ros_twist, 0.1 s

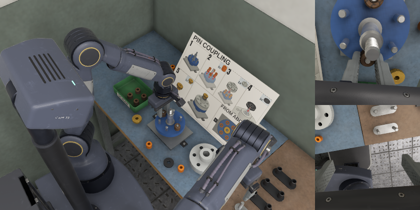R 351 -230 276, 0 0 -100, 0 -100 0, 110. L 406 181 81, 0 0 -100, -100 -9 0, 23. Base. Camera -32 -420 1133, 34 49 -80, 82 -57 0

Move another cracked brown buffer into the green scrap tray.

right_twist: {linear: {x: 0.000, y: 0.000, z: 0.000}, angular: {x: 0.00, y: 0.00, z: 0.00}}
right_gripper: {position: 0.110}
left_twist: {linear: {x: -0.001, y: 0.001, z: 0.111}, angular: {x: 0.00, y: 0.00, z: 0.00}}
left_gripper: {position: 0.010}
cmd_vel: {linear: {x: 0.000, y: 0.000}, angular: {z: 0.00}}
